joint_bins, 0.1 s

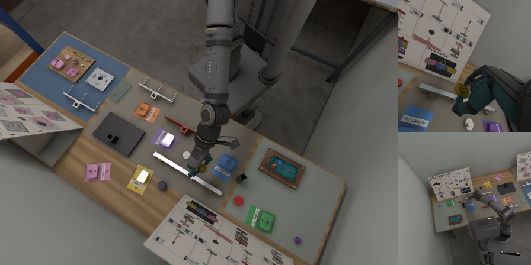R joints 4 8 46 118 -48 26 83, 421 279 923, 0 25 -97, 100 2 0, 18, tips 14 18 91, 14 59 92, 6 37 56. Torso joints 471. Base. Camera 493 375 1640, -20 -26 -95, -75 66 -2

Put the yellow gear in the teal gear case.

114 129 132 128 119 143 154 10 128 128 128 128 128 128 128 128 128 128 128 128 128
